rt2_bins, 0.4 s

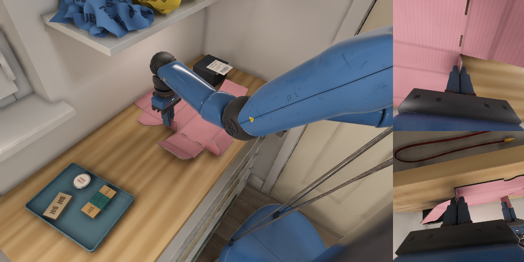R 435 -73 31, 75 15 -64, -19 98 1, 7. L 585 162 38, -5 -1 -100, -18 98 0, 7. Base. Camera 93 560 674, 45 -51 -73, -70 -71 6

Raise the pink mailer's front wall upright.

0 129 127 129 125 138 128 255 127 128 128 129 120 128 255 128 128 128
